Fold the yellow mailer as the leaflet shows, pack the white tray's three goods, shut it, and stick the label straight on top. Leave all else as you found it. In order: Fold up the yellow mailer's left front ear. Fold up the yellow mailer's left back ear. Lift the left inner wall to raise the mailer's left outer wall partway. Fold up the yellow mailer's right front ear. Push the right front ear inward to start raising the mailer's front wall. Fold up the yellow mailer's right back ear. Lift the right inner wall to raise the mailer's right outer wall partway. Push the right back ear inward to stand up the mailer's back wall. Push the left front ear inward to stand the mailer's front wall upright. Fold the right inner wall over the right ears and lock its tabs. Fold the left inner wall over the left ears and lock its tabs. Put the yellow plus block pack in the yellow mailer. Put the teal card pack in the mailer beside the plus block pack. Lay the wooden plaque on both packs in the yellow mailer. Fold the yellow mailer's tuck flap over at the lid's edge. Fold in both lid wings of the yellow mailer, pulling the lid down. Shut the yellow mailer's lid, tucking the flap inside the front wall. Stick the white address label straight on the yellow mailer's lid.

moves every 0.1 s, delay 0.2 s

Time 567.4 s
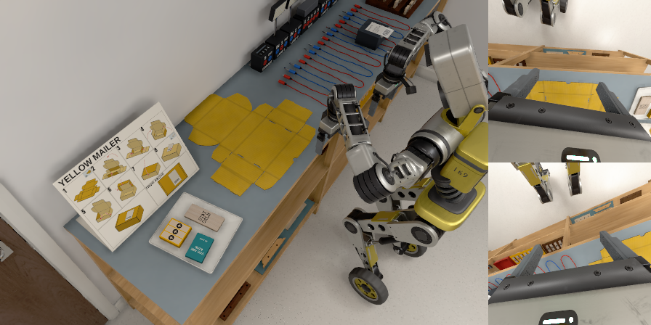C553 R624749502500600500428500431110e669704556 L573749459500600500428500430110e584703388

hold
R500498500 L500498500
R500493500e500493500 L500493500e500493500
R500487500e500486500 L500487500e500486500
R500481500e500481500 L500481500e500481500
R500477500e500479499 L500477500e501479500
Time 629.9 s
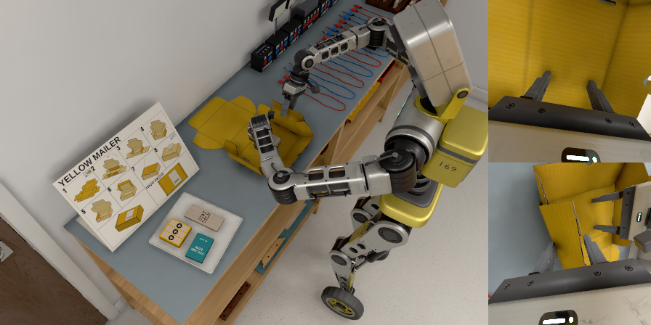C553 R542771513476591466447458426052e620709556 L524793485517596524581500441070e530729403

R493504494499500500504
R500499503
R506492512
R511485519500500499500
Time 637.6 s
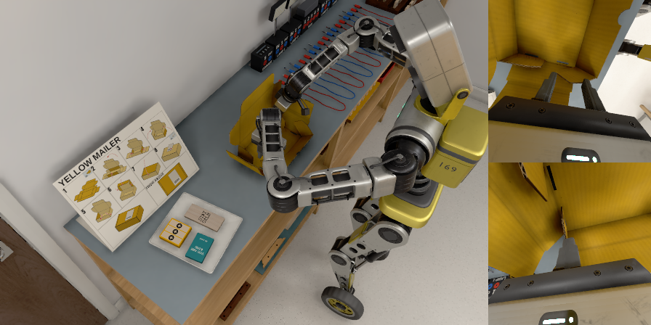C553 R533779520470593520442499418000e606702545 L521775461500600500581500442048e527716389

L487514510
L487516510
L488517510
L489518509
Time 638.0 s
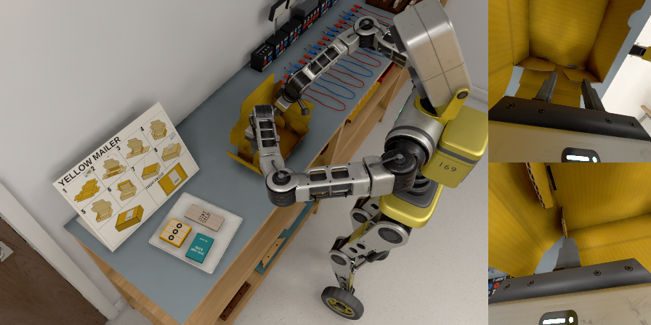C553 R533779520470593520442499418000e606702545 L516776465500600500581500442047e527716394

L490519507
L494518504
R499511504 L499516501
R498500504 L499516501
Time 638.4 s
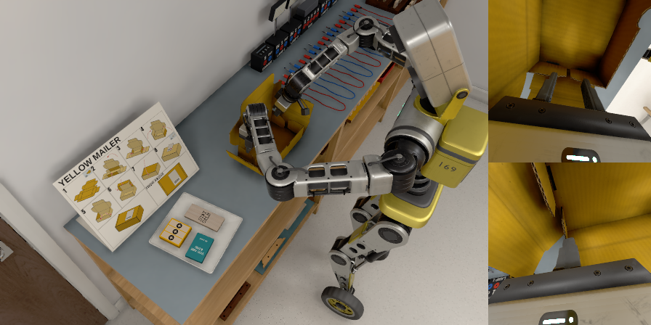C553 R533779520470593520442499418000e606702545 L511779469500600501582500442047e527718399

R497485505
R494465504e504479502
R497454505500500499540e507472503
R508459513497500498540e517478512
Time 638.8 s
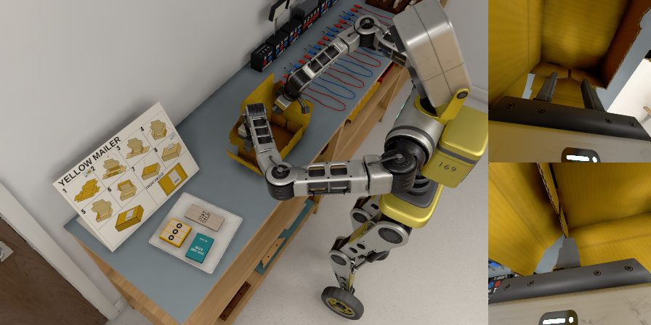C553 R533777521471593521442500418000e607700546 L511779469500600500582500442046e527718400

R521472523495500496540e530486522
R531487532493499495534e536494526
R537499535492499494500e541501527
R539504536492499494500e543505525
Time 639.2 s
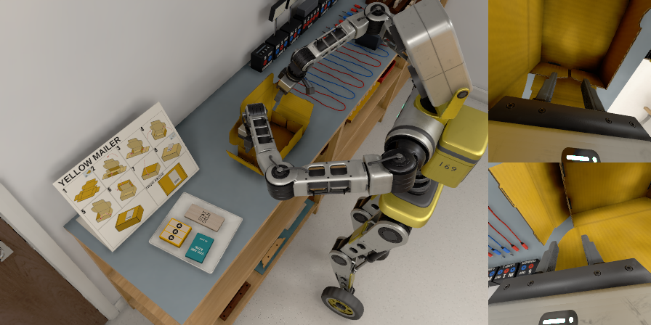C553 R538758527473595517442498419045e614691551 L511779469500600500582500442047e527718400

R538505535492499494500e543507521
R536509533492500494500e539507516
R532516530493500495500
R520529519495500497500
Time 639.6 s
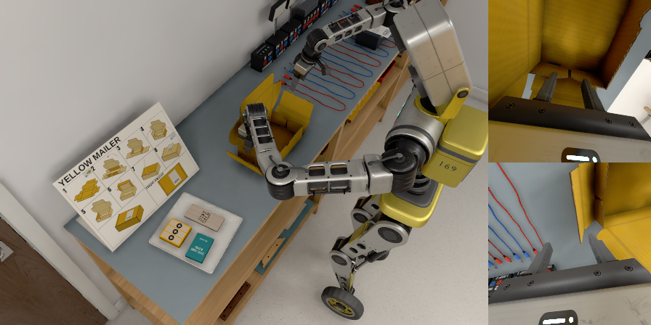C553 R555758542480598505443493418070e633692562 L511779469500600500582500442047e527718400

R507540508498500498500
R500539503
R498530501
R498517501
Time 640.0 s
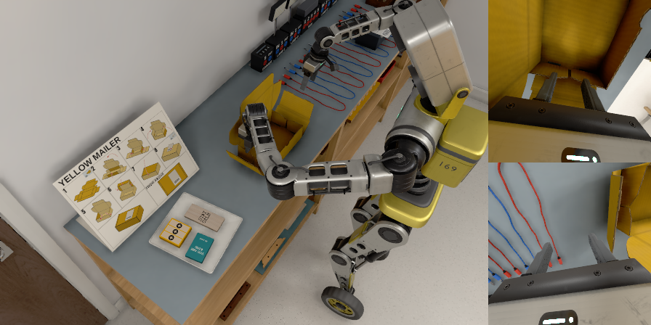C553 R565769550485599497443489419070e642698565 L511779469500600500581500442047e527718400

hold
hold
hold
R486492484499500502500e490494497
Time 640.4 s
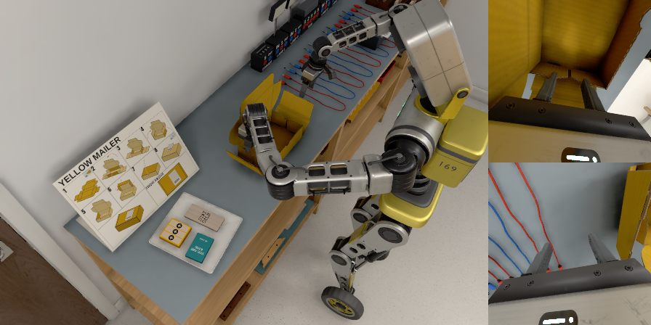C553 R565777550485599498443490419070e641702565 L511779469500600500581500442047e527718400

R475484467499500505500e481491494
R473482465500500506500e480491493
R477486471501501507500
R477491475503501507500
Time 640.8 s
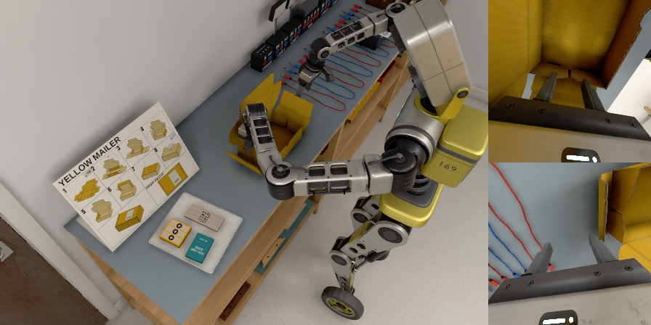C553 R559772541480598497443486419070e637700564 L511779469500600500581501442047e527718400

R477497477505500507500
R480500482507501506500
R484502488508501504500
R484503491508501503500
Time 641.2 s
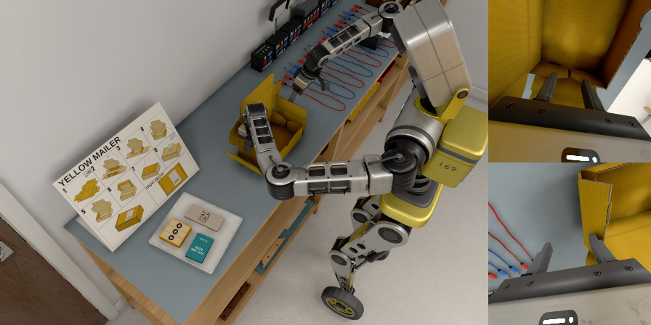C553 R551768531471596502444485419070e629698561 L511779469500600500581500442047e527718400

R484503492509502503500
R485505493509502503500e481496488
R485507494509501504500e482498488
R485508494509501504500e483501488
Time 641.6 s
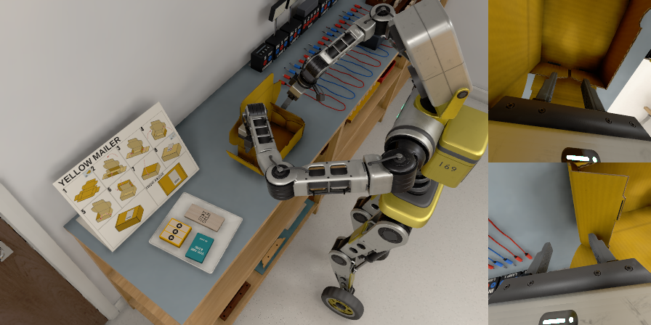C553 R545768526466593515443492418070e620697556 L511779469500600500581501442047e527718400

R485509494509501505500e482505487
R483514495508501507500e483508487
R482519496506501508483 L500516500500500500505
R486523496 L500515500
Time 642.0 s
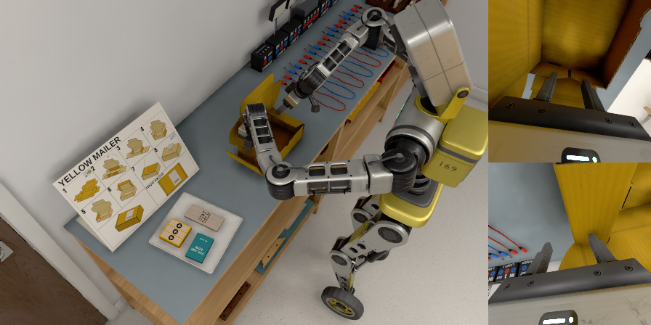C553 R538771522458586529442500419070e612697551 L511779469500600500582501442047e527717400

R491523496501500501484 L500515500499500499500
R495524497 L500514500
R497524499500500499493 L500513500
R499523500500500499500
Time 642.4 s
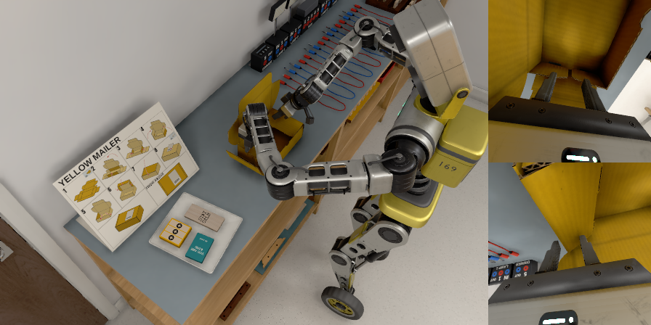C553 R534779520453582533442499419038e607703546 L510779470499600500582501442049e527718400

R500521502500500500493e498510497
R500518503e499507498
R501517502499500499490
R502512503
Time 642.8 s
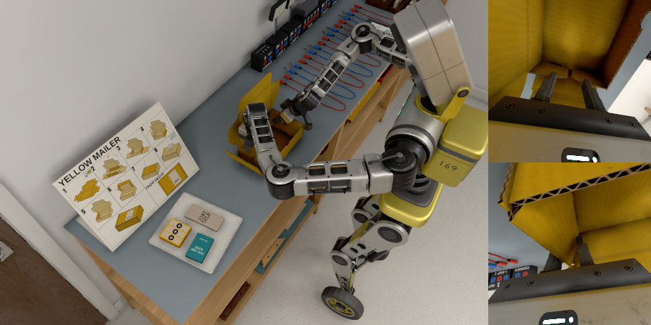C553 R533786520452581534442499419026e606708545 L510779470499600500582501442050e527717400

R501508502499500498490
R501505502
R501501502499499499492
R501500502
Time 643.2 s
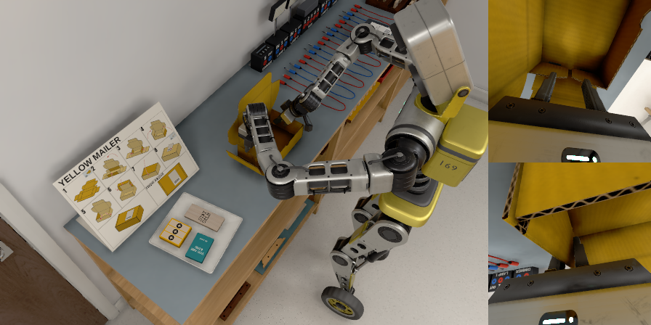C553 R534788521453581534441500419015e606709545 L510779470499600501582501442050e527717400

hold
R500504501
R500509501
R500513501
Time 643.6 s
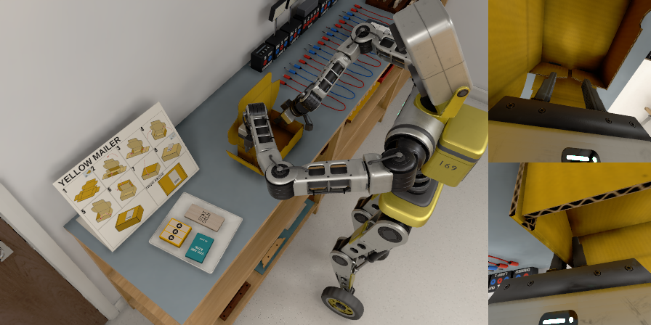C553 R534788521453581534442500419011e607708546 L510779470499600501582501442050e527717400

R500517501
R500520500
R500520500
R500521500
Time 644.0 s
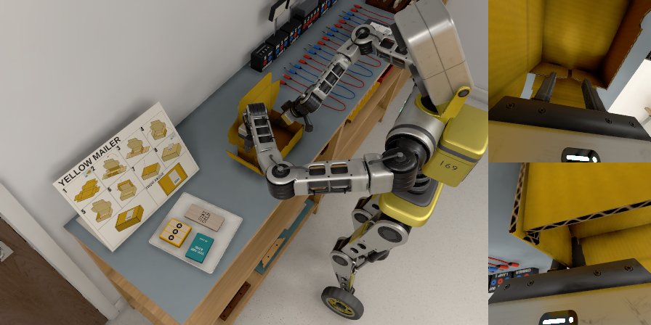C553 R535790522452581534442500419010e607710546 L510779470499600501582502442049e527717400

R499522500
R499522500
R499523500
R499523500
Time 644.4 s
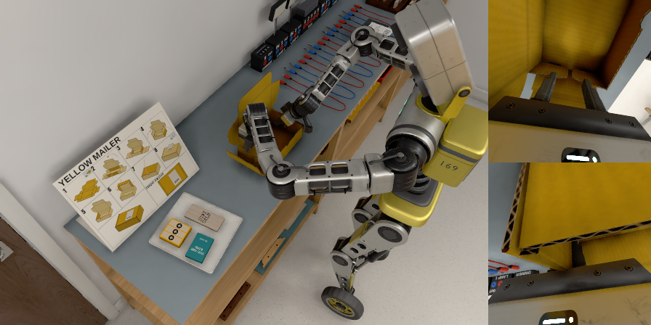C553 R535792522454582534441500419010e606711545 L510779470498600501582502442050e527717400

R499524500
Re497510496
hold
hold
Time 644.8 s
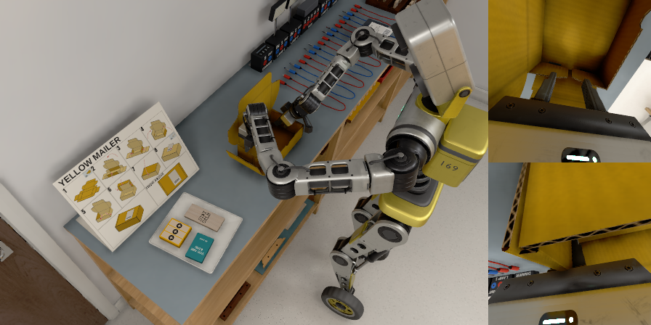C553 R535792522454583533441500419009e606712545 L510779470498600501582502442050e527717400

R498523501
L500511499499501498530
R498522501 L500502499499503498500
R498521501 L501489498499506499500e498489497
